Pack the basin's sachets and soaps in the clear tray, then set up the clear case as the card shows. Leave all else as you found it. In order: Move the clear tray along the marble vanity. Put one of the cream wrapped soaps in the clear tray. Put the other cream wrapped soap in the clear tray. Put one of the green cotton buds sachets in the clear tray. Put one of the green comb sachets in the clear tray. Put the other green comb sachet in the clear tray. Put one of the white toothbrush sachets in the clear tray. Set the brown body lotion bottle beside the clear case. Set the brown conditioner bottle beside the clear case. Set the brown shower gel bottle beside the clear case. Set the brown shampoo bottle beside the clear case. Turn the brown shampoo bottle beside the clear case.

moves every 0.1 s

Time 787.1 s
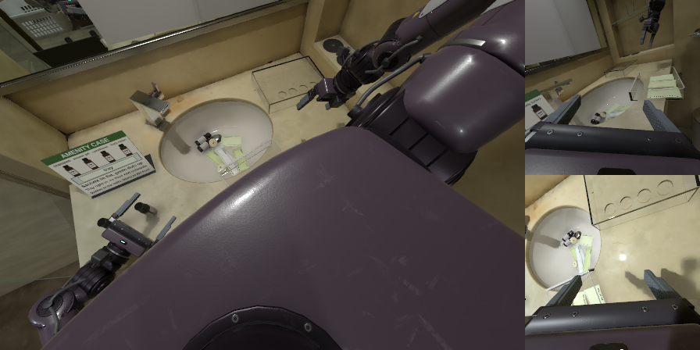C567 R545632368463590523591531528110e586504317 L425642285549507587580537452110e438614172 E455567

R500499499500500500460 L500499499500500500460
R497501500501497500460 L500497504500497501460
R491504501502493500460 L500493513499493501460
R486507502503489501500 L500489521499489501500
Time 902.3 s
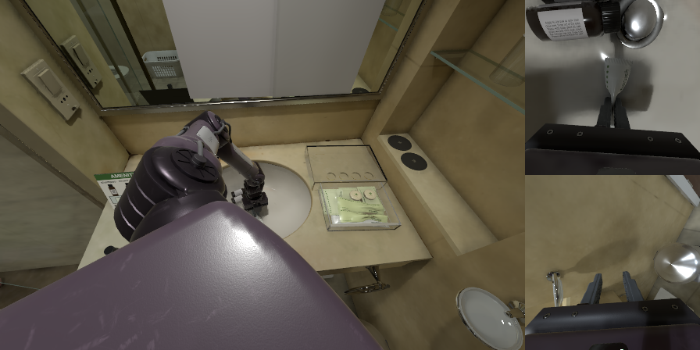C552 R591654211580557518451579464036e525597127 L494721358502599487594502535005e466584347 E557552

hold
L497500498
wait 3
L497492499502500501500
L497482499504500502500
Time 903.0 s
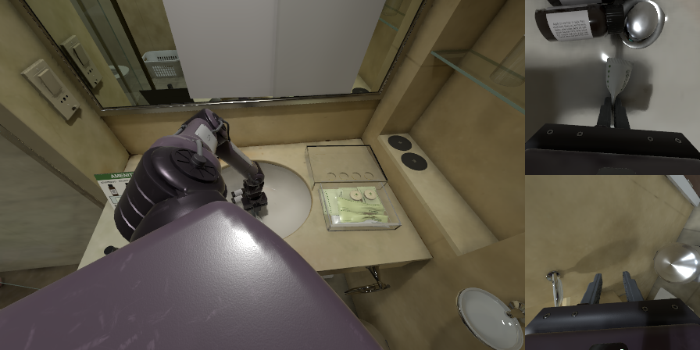C552 R591654211580558518451579463036e525597127 L493719358501599489594503535005e465583347 E557552

L499472501506500502500
L499468501508500503500
L499468502509500504500
L499471501508500503500
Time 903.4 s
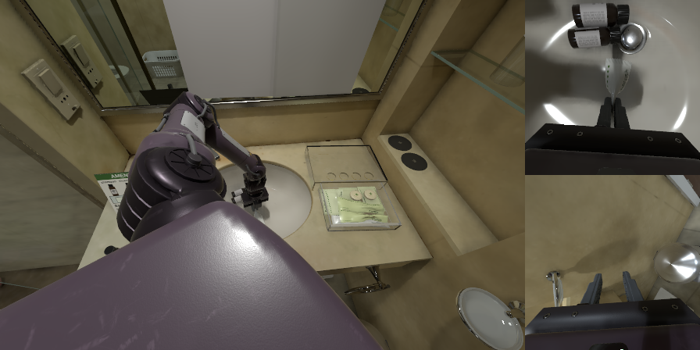C552 R591654211580557518451579464036e525597127 L492705359496600501594503535005e457573350 E557552

L500483500505500502500
L500495500
hold
hold
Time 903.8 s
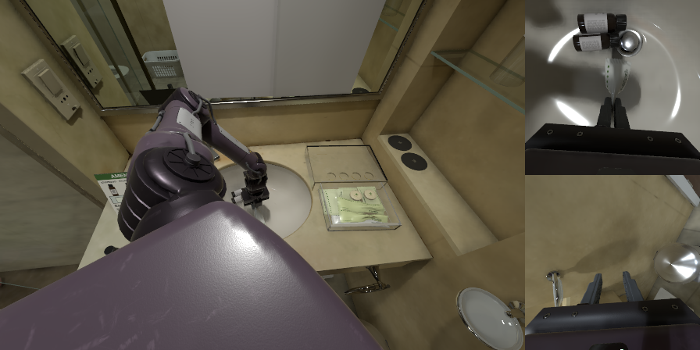C552 R591654211580558518451579463036e525597127 L493703359495600504594503535005e455570350 E557552

hold
hold
hold
hold
hold
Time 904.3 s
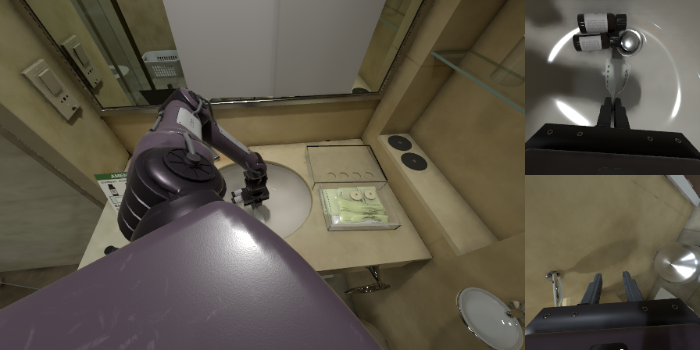C552 R591654211580558518451579464036e525597127 L493703359495600504594503535005e455570350 E557552

L505491498501505499500
L511482497502510498500
L516474496502513498500
L520470495503515498500
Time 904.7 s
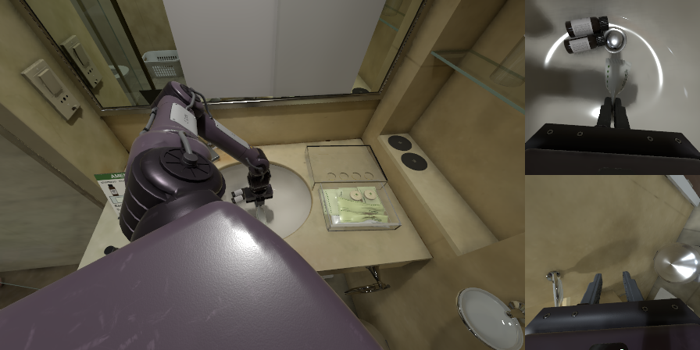C552 R591654211580557518451579464036e525597127 L497696358498600507597500523005e453567350 E557552

L522468495504517498500
L523467495503518497500
L524466494503518497500
L523466494504518498500
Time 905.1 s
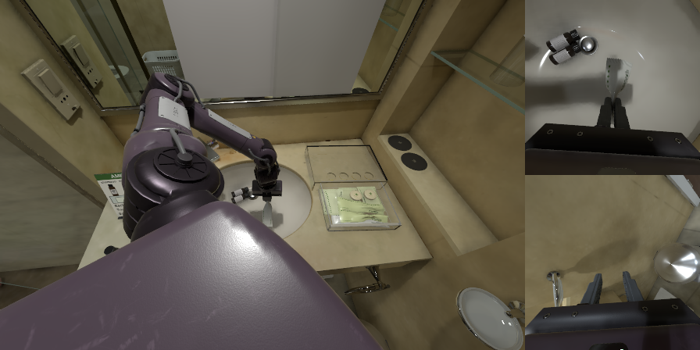C552 R591654211580557518451579463036e525597127 L509680356505599512600496492005e448562349 E557552

L523466495504518498500
L523467494503518497500
L523467494503518497500
L524466494503518497500
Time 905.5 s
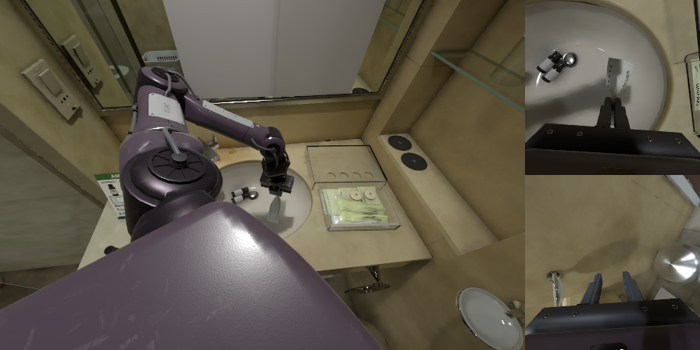C552 R591654211580557518451579464036e525597127 L518667354512598515594493467005e446558349 E557552

L523466494503517497500
L523467494503518498500
L525468493503518498500
L527471492503518497500
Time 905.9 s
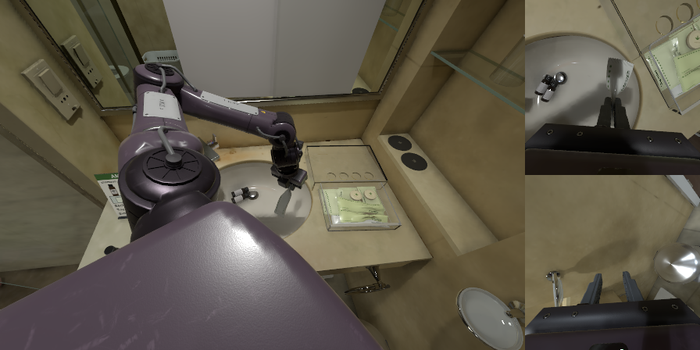C552 R591654211580557518451579464036e525597127 L530650352521597515579492440005e446556349 E557552

L530476492504518497500e514496506
L533481491504518497500
L537485490503518497500
L538490489503518498500
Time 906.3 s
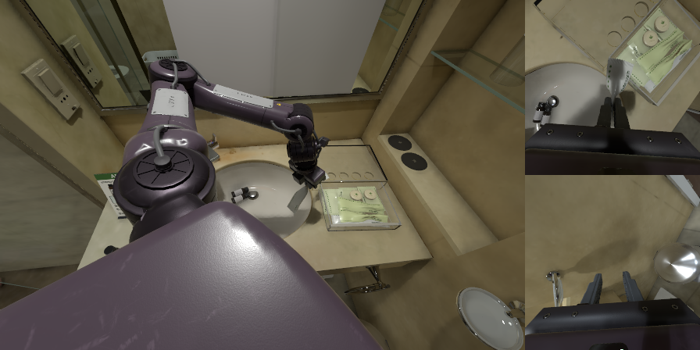C552 R591654211580558518451579464036e525597127 L545643348529595512559492419005e454555352 E557552

L539491490504517497500
L539491489503518497500
L538491489503518497500
L539490489503518497500
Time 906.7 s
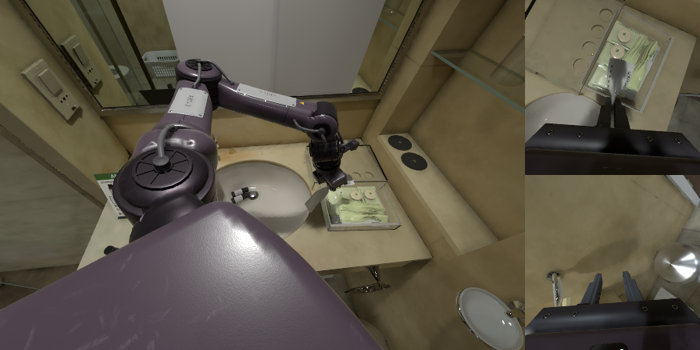C552 R591654211580558518451579464036e525597127 L563639344536593508534495406005e466556354 E557552

L539490489504518497500
L537492489504517497500
L532499491503515497500
L527507493502512498500
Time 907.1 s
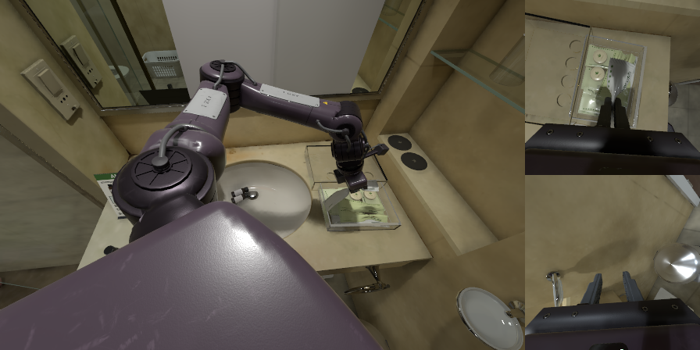C552 R591654211580558518451579464036e525597127 L579638340541591503509499400005e478557355 E557552

L521517495501508498500e520504498
L516525496501505499500
L515529498
L516531500
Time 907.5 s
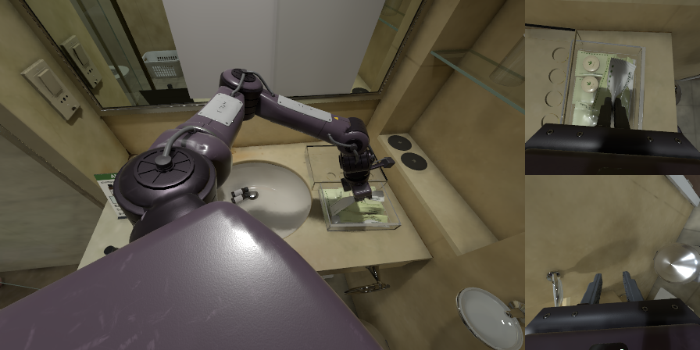C552 R591654211580558518451579464036e525597127 L587650339542591501503500400005e488561353 E557552

L517531500
L518529499
L516526500
L513522500
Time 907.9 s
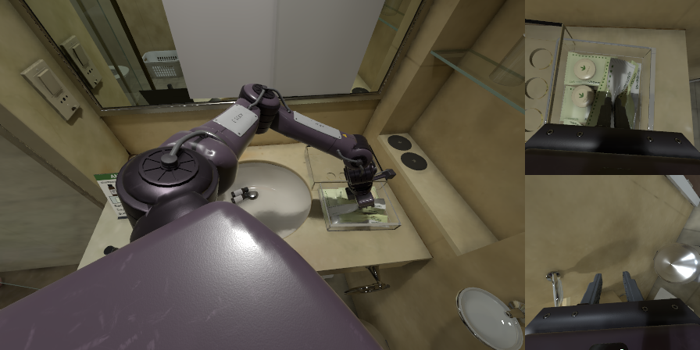C552 R590654211580558518451579464036e524597127 L594661339542591501503500400005e497567350 E557552

L509516500
L506511500500500499531
L502505499
L500500499
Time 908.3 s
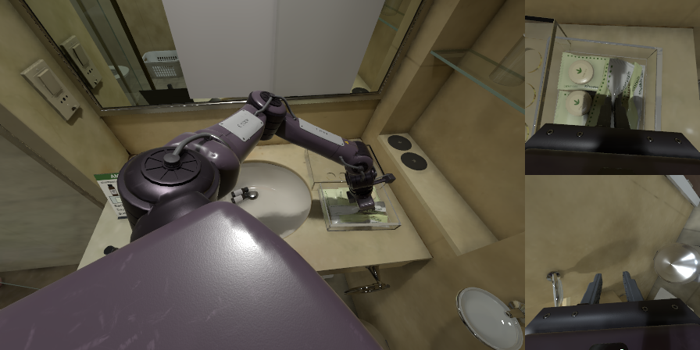C552 R590654211580558518451579464036e524597127 L597667339542591501503500400005e501570348 E557552

hold
hold
hold
hold
hold
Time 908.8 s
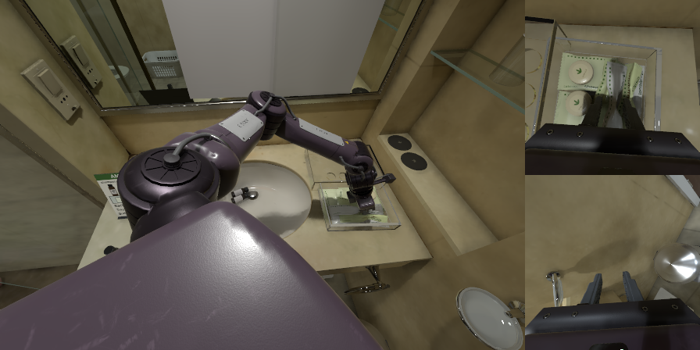C552 R590654211580558518451579464036e525597127 L597667339542591501503500400036e501570348 E557552

hold
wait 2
L498500499
hold
hold
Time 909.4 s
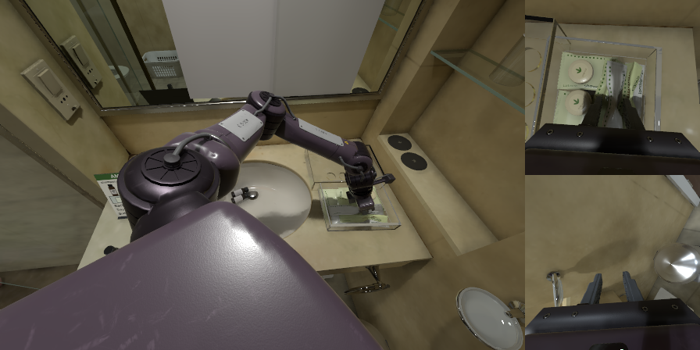C552 R590654211580558518451579464036e525597127 L597667339542591501503500400036e501570348 E557552

hold
hold
hold
hold
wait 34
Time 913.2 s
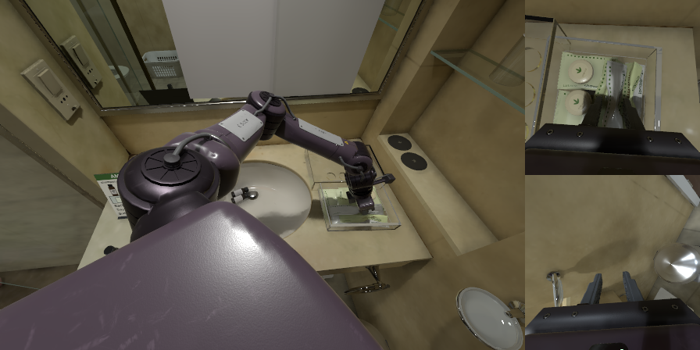C552 R590654211580558518451579464036e525597127 L597667339542591501503500400036e501570348 E557552

L499487499
L498476498500499500472
L497472495501496498500
L496476489502494497500
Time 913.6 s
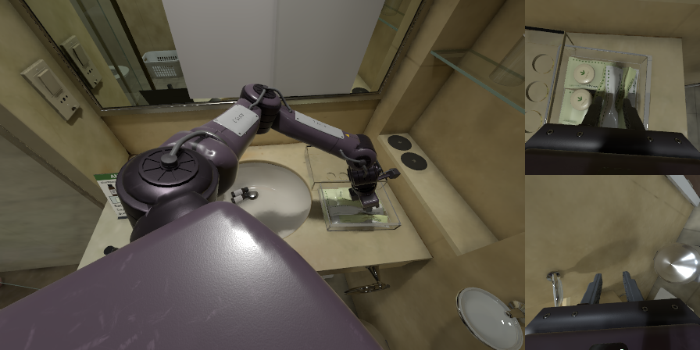C552 R590654211580558518451579464036e524597127 L596658337544590504507501400032e498567349 E557552

L497484484502491496500
L498493478503487494500
L498499474503485493500
L499502473503484493500
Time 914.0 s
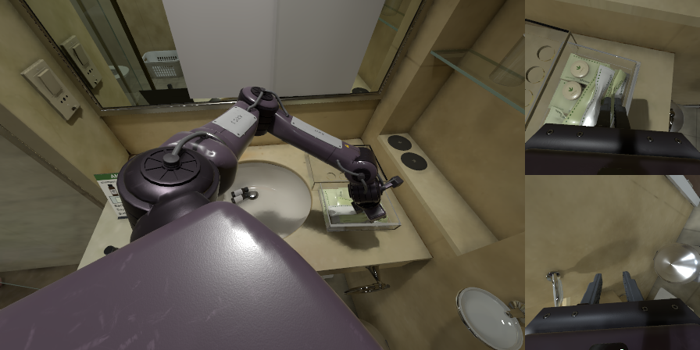C552 R591654211580558518451579464036e525597127 L595655328550585517527503404006e497569350 E557552

L498503473504484493500
L497503472504484493500
L497504473504484493500
L497506475504484492500
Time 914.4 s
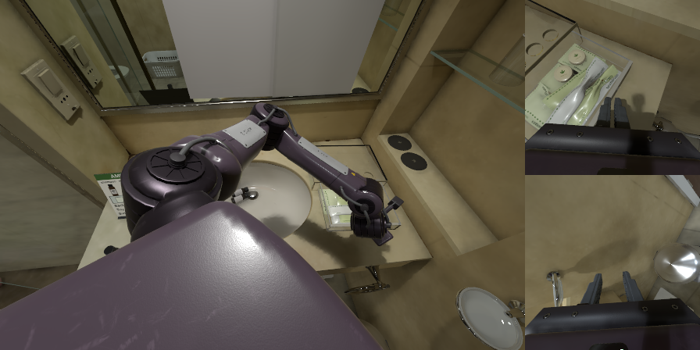C552 R591654211580558518451579464036e525597127 L594657316552578535551504414006e503576345 E557552

L497509479504484492500
L498513485504484493500
L498519492504485493500
L498522498504486493500
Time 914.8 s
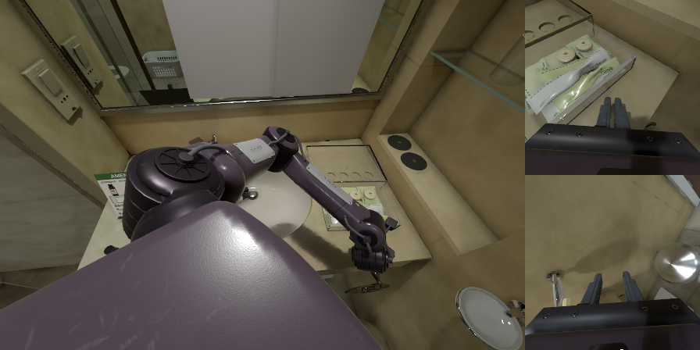C552 R591654211580558518451579464036e524597127 L594664310550570551570502429006e509587337 E557552

L498519501503488494500
L498515501502491496500
L498509501501495498500
hold
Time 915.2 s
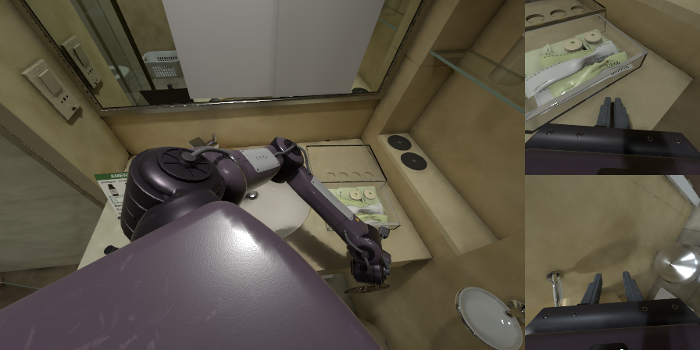C552 R591654211580558518451579464036e524597127 L594670311547566559578500437006e512591332 E557552

L499499500
hold
L499499501
L499499506
L499499512
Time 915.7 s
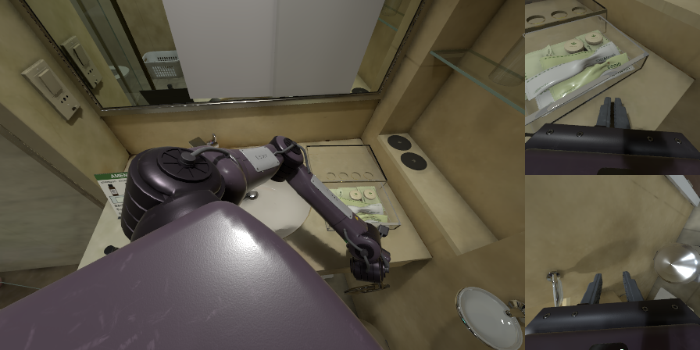C552 R591654211580558518451579464036e524597127 L593670313547566559578500437006e512591332 E557552

L499499518
L498500523
L498499529
L498499534
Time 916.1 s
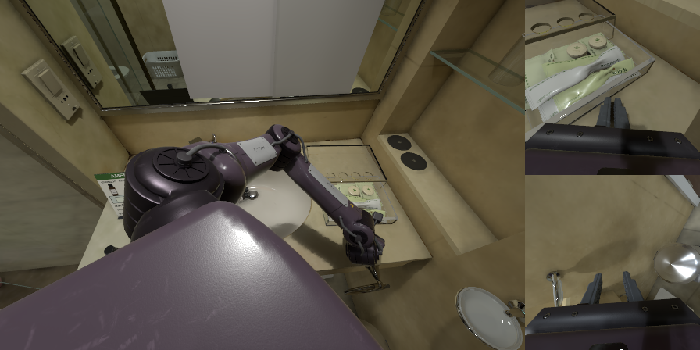C552 R591654211580558518451579464036e525597127 L593670324547566559578500437006e510586337 E557552

L498499537
L498500538e497482511
L498500539
L498499539
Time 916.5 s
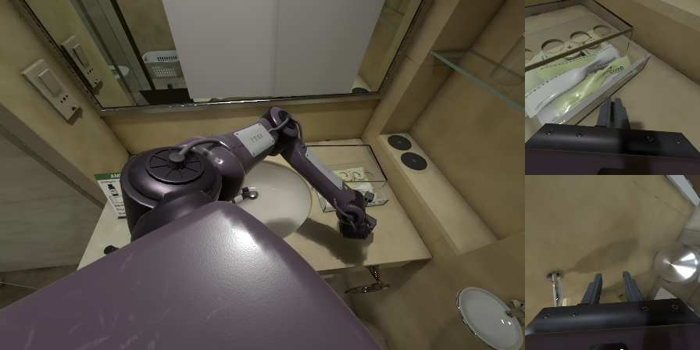C552 R591654211580558518451579464036e525597127 L593670338547566559578500437006e508578342 E557552

L498499538
L498499537
L498499533
L499499529
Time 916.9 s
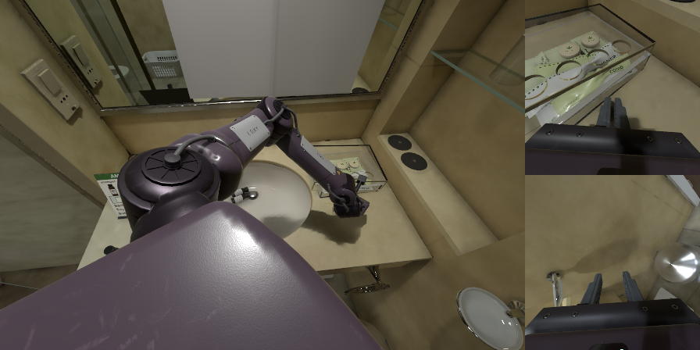C552 R591654211580558518451579464036e525597127 L593670356547566558578500437006e505573345 E557552

L499499523
L499499517
L499499511
L499498509
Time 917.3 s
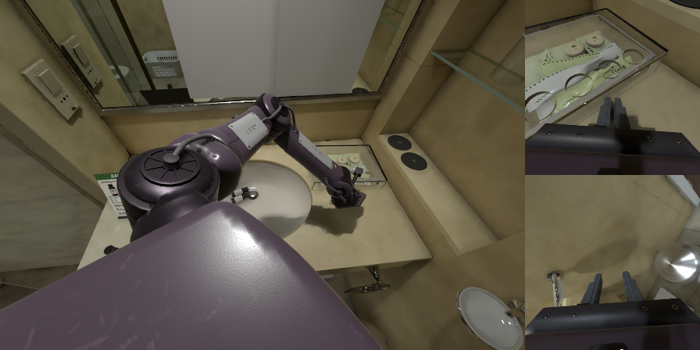C552 R591654211580558518451579464036e525597127 L592670363547566558578500437006e503572346 E557552

L499499504
hold
hold
hold
L499493489500499499500
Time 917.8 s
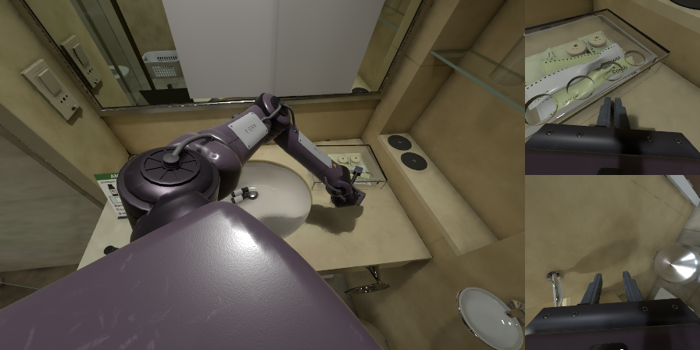C552 R590654211580558518451579464036e524597127 L592670363547566559578500437006e503572346 E557552

L497487479499499499539
L492485474497498499500
L485486475494495497500
L477490480491493496500
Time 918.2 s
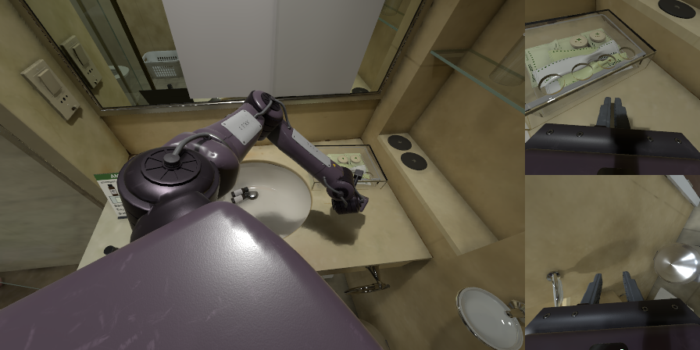C552 R590654211580558518451579464036e524597127 L587664353546568556581493442010e499571348 E557552

L471493486488491495500
L467496490487489495500e472498508
L466496492486489495500
L467496492486489495500
